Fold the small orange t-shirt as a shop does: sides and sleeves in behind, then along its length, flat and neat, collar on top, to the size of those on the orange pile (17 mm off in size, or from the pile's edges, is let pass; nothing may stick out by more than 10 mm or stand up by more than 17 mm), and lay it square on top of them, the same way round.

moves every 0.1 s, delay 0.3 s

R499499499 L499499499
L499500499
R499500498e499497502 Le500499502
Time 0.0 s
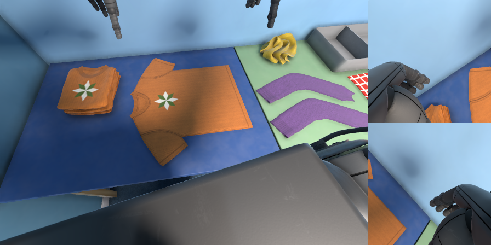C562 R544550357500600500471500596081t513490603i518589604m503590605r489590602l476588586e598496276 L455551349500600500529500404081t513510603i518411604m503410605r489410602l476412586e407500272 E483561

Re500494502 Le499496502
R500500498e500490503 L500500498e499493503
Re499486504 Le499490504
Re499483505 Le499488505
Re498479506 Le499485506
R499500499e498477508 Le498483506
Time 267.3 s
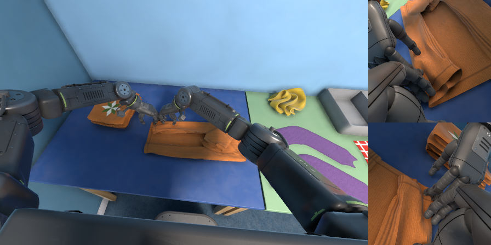C555 R478644355502600493405504530037t513515604i518564605m503564605r489564602l477565591e548590297 L455644355490599493401490491036t513485604i518437605m504437605r490436602l477434592e401565303 E505554

R499494498500499499500 L503494506m497494500r500501500
R499489497500501499500m503501501 L503491505
R499484496500503499500 L503488504
R499481495500505500500m504501501 L503486503m496494500
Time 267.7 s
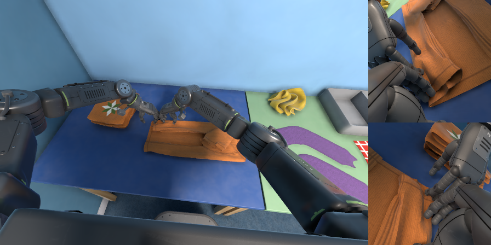C555 R479644356502600493405504530037t513515604i518564605m502564604r489564602l477565591e547590298 L455644357490599493401490492036t513485604i517437605m504437605r489435602l477434592e402565304 E505554

R499482495500507500500 L503485502e501491502
R499484495501510500500m503503500 L503485501i501500500e502490504
R498487493501514499500m502504500 L503486499
R498489492500518499500 L503487497
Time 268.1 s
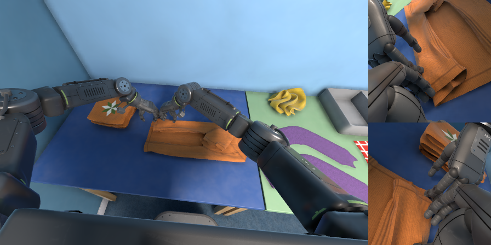C555 R479640356502600492407505535036t513515604i518564605m503562605r489564602l477565591e550589298 L455642358491599494401490491036t513485604i517436605m502437605r489436602l477434592e402564304 E505554

R498491490500521500500m502505500 L502488494m500495501
R498493489500522500500 L502489491m501496501
R498495489500522500500m500504500 L502490490m502497500
R498496490500519500500m499503500 L502492490
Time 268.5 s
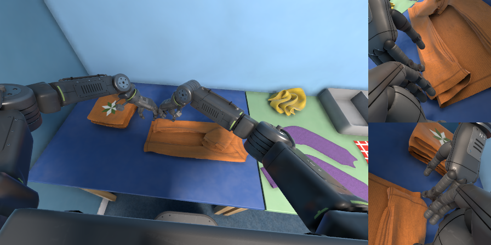C555 R478636355501600492413505549036t513515604i518564605m505562605r489564602l477565591e553590297 L456638358491599493401490490037t513485604i518436605m500435605r489436602l477434592e401561304 E505554

R499498493500513500500m498502500e502502498 L502495492m501499499
L501497495m501500500
R501499498500503500500m499500500 Lm501501500
Rm499498500 Lm501502500
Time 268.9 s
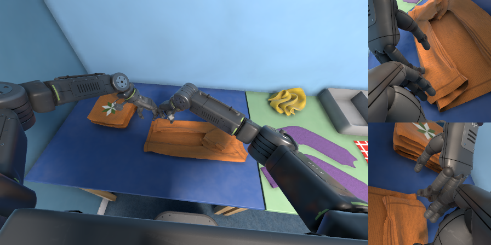C555 R477635352499600492426505567038t513515604i518564605m505566605r489564602l477565591e555592295 L456635356491599493401490490038t513485604i518436605m502433606r489436602l477434592e399559303 E505554

Rm499497500 Lm501502500
Lm501502500
Lm501502500
Lm500501500
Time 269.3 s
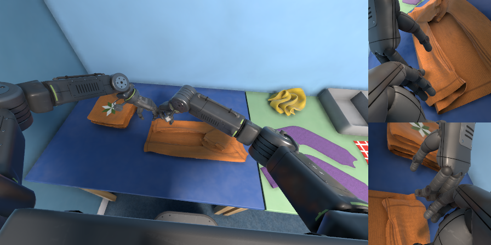C555 R477635352499600492429505570037t513515604i518563605m504565605r489564602l477565591e556592295 L456635355491599493401490490037t513485604i518436605m503434605r489436602l477434592e398559303 E505554

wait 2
R502501499500501500500t500497500i500504500m500504500r500504500l500504500 L501500501
R502503499501502500500t500491500i500510500m500509500r500510500l500510500 L502502502
R503505499501502501500i500509500m500509500 L503504504
R503506499502502501500 L504506504
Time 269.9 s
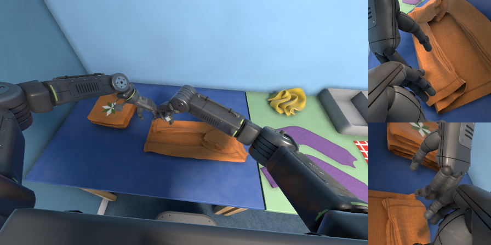C555 R477635352499600492429505570038t513514604i518564605m503564605r489564602l477566591e556592295 L456635355491599493401490490036t513485604i518436605m504436605r489436602l477434592e398559303 E505554

R503507499501502502500i500503500 L504507504
R502509499501502501500 L503508503
R502510499 L502509502
R501510500i500499500 L501510501
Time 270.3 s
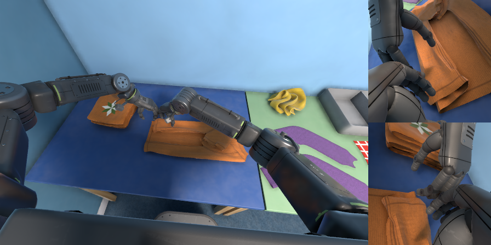C555 R478637352498600494430503572055t513506604i518573605m503573605r489573602l477575591e556594294 L457637357491599493401490490036t513485604i518436605m504436605r489436602l477434592e400561304 E505554

R501510500 L501511500
R501510500 L501511500
R501510499 L501510500
R500509499 L501510499
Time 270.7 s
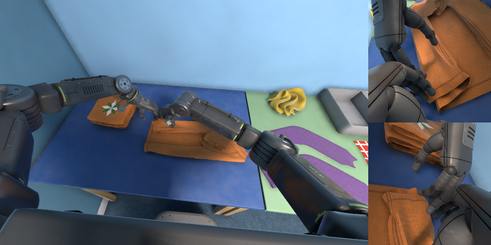C555 R478640352498600494431503573055t513506604i518573605m503573605r489574602l477575591e556595293 L457640357491599493401490491036t513485604i518436605m504436605r489436602l477434592e402563304 E505554

R500508499 L501509499
R501507499 L500508499
R505505499
R510502498
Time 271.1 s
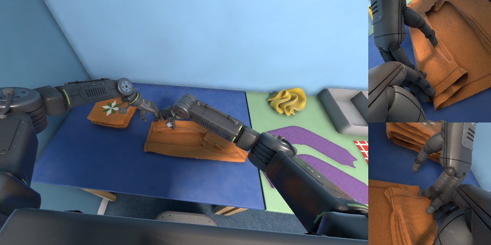C555 R478643352498600494431503573055t513506604i518573605m503573605r489574602l477575591e555596293 L457644358491599493401490490036t513485604i518436605m504436605r489436602l477434592e403565304 E505554

R514501498 Li499500500
R517500498
R519500497
R521499497
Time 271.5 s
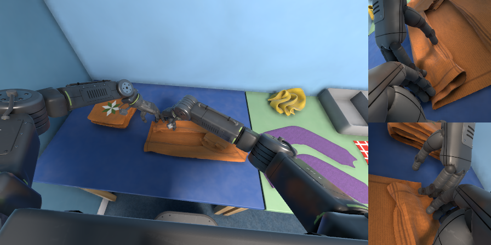C555 R480644352498600494431503573055t513506604i518573605m503573605r489574602l477575591e557597292 L457645358491599493401490490036t513485604i518437605m504436605r489436602l477434592e403566305 E505554

R523499497 Lm499500500
R524499497
R525500497
R526500497
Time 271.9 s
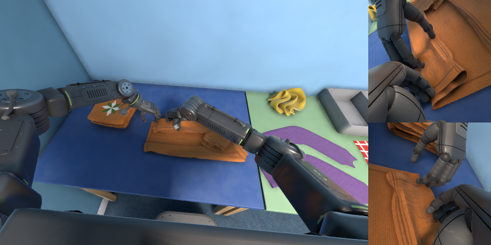C555 R486644351497600494431502573055t513506604i518573605m503573605r489574602l477575591e562597291 L457645358491599493401491491036t513485604i518437605m504437605r489436602l477434592e403566305 E505554

R527500497 Li499499500
R528500497
R529499496 Lm500499500
R530500496 Lm500499501
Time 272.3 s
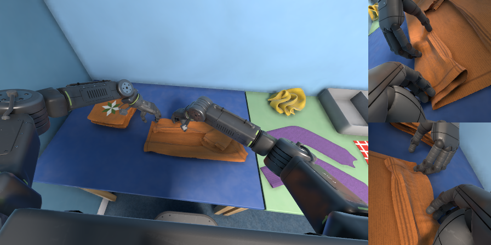C555 R494644351497600494431503573055t513506604i518573605m503573605r489574602l477575591e569597289 L457645358491599493401491491036t513485604i518437605m503437605r489436602l477434592e403566305 E505554

R531499496e525495492 Li500499501
R531500496e525494492 Lm501499501
R532500496
R533500496 L500502499
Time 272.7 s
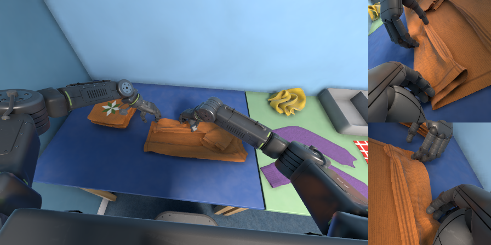C555 R502644350497600494431502573055t513506604i518573605m503573605r489574602l477575591e576597286 L457645358491599493401491491036t513485604i517437605m503437605r489436602l477434592e403566305 E505554

R533500496
R534500496 Li500498500
R534499496
R534499497
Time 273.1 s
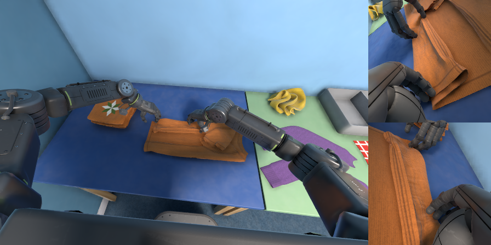C555 R512644348497600494431502573055t513506604i518573605m503574605r489574602l477575591e583595283 L457644358491599493401491490035t513485604i518437606m504437605r489436602l477434592e403566305 E505554

R534499496 Lm499498500
R534500496500499500500
R535500496
R535500496
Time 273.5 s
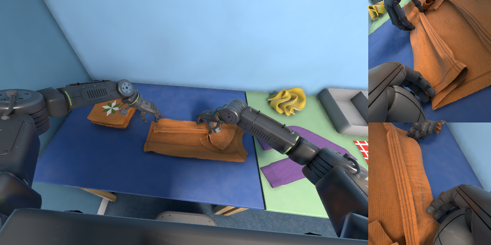C555 R522644347497600494431502573055t513506604i518573605m503574605r489574602l477575591e590594279 L457644358491599493401491490036t513485604i518437605m504437605r489436602l477434592e403566305 E505554

R535500497500499500500 Li500497500
R535500496
R534499496500499500500
R534499496499499500500
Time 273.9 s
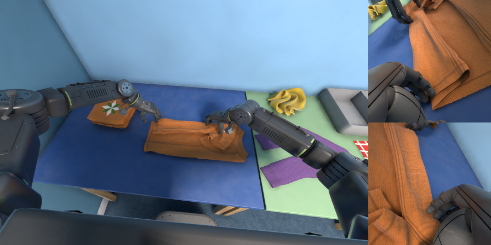C555 R533644346497600494431502572055t513506604i518573605m503574605r489574602l477575591e597591275 L457644358491599493401490490036t513485604i518437605m503436605r489436602l477434592e403566305 E505554

R534499497 Lm500499501
R533500497500499499500
R533500497500498500500
R533500496
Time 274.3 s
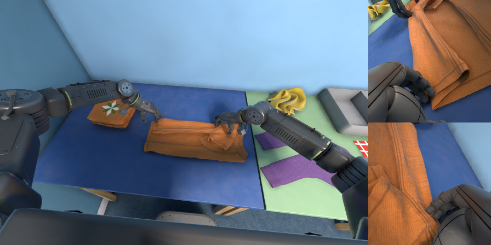C555 R543644345497600494430502571055t513506604i518573605m503574605r489574602l477575591e602589271 L457645358491599493401490490036t513485604i518437605m503436605r489436602l477434592e403566305 E505554

R533500497
R533499497500499500500
R533499497500498499500
R531499497
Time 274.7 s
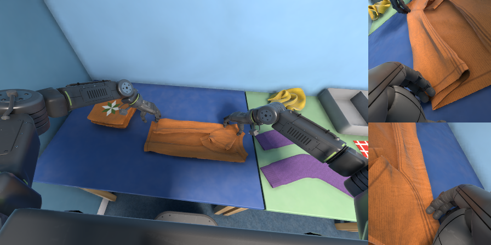C555 R553644344497600494429502570055t513506604i518573605m503574605r489574602l477575591e606587267 L457645358491599493401490490036t513485604i518437605m503437605r489436602l477434592e403566305 E505554

R528500498500498500500 Lm501498501
R523499498500498500500m500499500 Li499497501
R519497499500497500500
R516494499500496500500 Lm500498500
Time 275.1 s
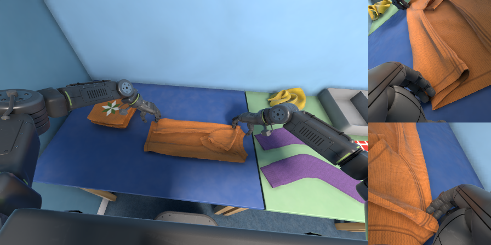C555 R563644344498600494427503569055t513506604i518573605m503574605r489574602l477575591e608585264 L457644358491599493401490490036t513485604i518437605m503437605r489436602l477434592e403566305 E505554

R513489499500495500500
R511485500501494499500 L500502499
R509481500501493499500e505489502
R507479500501493499500 Li500496500
